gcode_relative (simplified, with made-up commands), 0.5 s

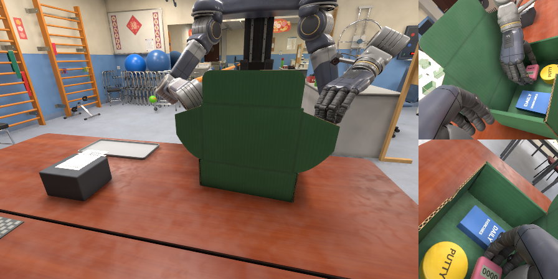R 498 -33 753, 0 0 -100, 8 100 0, 54, tips 15 12 125, 21 80 126, 4 81 125, -13 77 121, -28 76 109. L 440 207 892, 12 -14 -98, -64 75 -18, 42, tips 15 -18 125, 21 -75 125, 3 -75 125, -13 -76 122, -28 -78 110. Base. Camera 1011 24 1052, -90 -22 -38, -24 97 -2

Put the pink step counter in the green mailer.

T1 G91 G1 X0.0 Y-0.2 Z-16.8 A0.0 B0.0 C0.0 S38.7
T2 G91 G1 X0.0 Y0.0 Z0.0 A0.0 B0.0 C0.0 S42.5
